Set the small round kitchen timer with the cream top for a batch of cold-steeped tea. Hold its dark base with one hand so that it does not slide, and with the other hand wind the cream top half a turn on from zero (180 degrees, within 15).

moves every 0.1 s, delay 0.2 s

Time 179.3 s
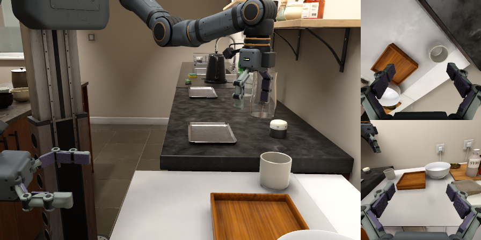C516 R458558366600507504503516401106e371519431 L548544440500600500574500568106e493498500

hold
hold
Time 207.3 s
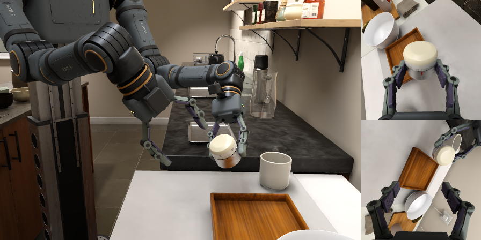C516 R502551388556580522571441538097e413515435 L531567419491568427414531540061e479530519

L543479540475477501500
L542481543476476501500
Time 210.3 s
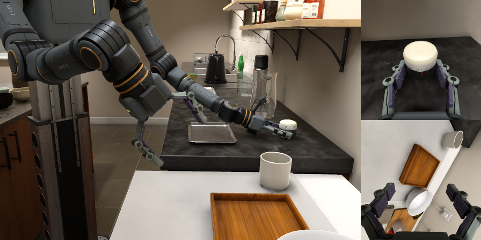C516 R501550387556580520571441538106e412515433 L601590521594533493492500400062e485532560

hold
hold
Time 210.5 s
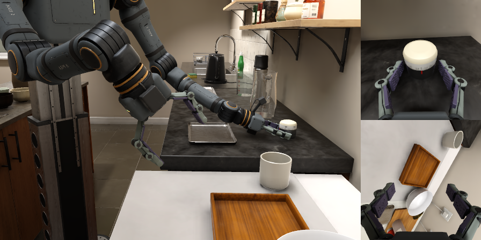C516 R501550387556580520571441538106e412515433 L601590521594533493492500400077e485532560

L498496500500500500514
L494489501500502500500
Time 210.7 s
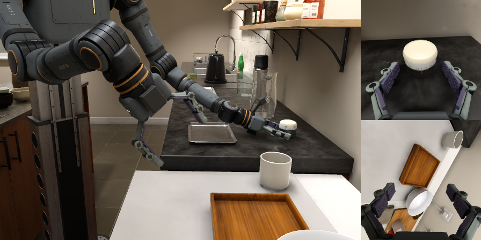C516 R501550387556580520571441538106e412515433 L601590521594533493492501400092e484532560

L490479502500504501500
L485466504500507501500
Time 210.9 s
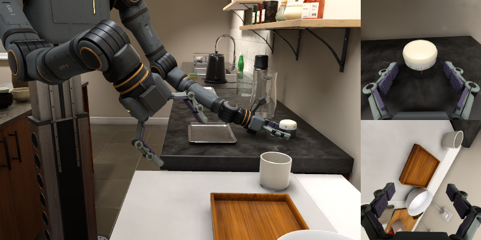C516 R501550387556580520571441538106e412515433 L601590521594533493492500400101e484532560

L483455505500508502500
L482448506500509502500
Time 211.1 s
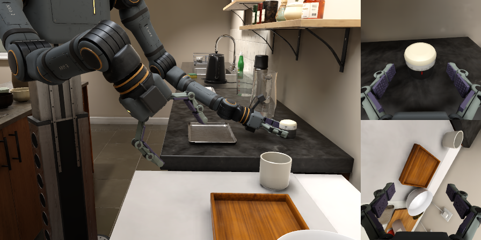C516 R501551387556580520571441538106e412515433 L600588521594533491491501400106e483531563

L483447505500510503500
L485453504500509502500
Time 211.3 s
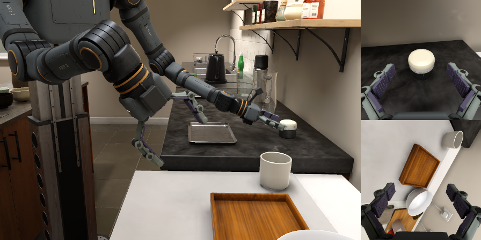C516 R501550387556580520571441538106e412515433 L597579522593535486485500401106e482529572

L487462502501507502500
L491476501
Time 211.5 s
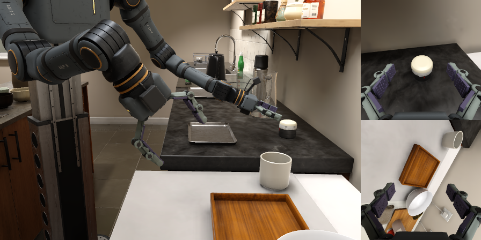C516 R501550387556580520571441538106e412515433 L594571524591536481480500402106e483523582

hold
L498495500500501500500
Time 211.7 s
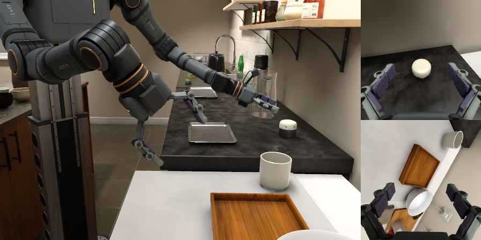C516 R501550387556580520571441538106e412515433 L592565524590537478476500403106e486516589

hold
hold
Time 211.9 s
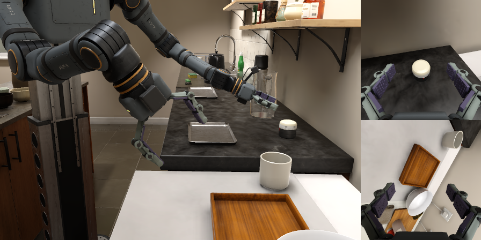C516 R501550387556580520571441538106e412515433 L591563524590538477475500403106e488512592

hold
hold
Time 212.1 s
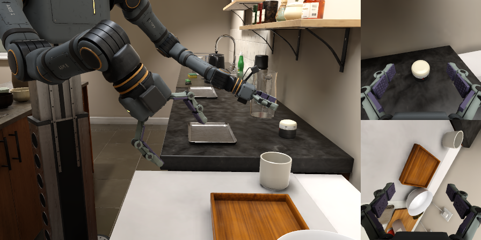C516 R501550387556580520571441538106e412515433 L592563523590538477475500403106e488512592

hold
hold
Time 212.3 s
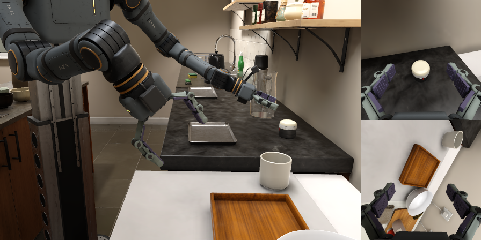C516 R501550387556580520571441538106e412515433 L592563524590538477475500403106e488512592

hold
hold
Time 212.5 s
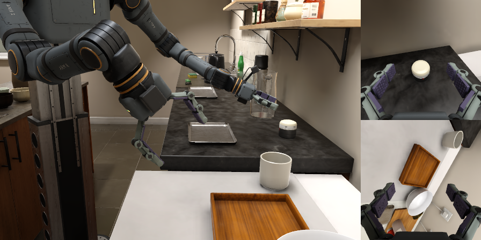C516 R501550387556580520571441538106e412515433 L592563524590538477475500403106e488512592

hold
hold
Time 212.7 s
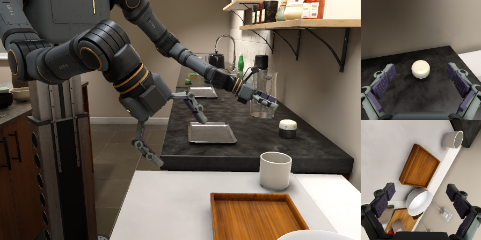C516 R501550387556580520571441538106e412515433 L592563524590538477475500403106e488512592

hold
hold
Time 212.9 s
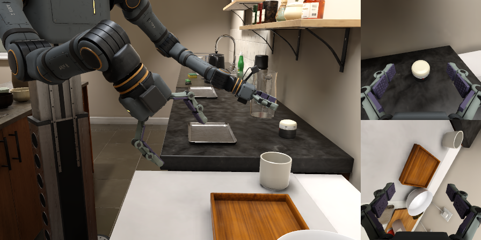C516 R501550387556580520571441538106e412515433 L592563524590538477475500403106e488512592

done
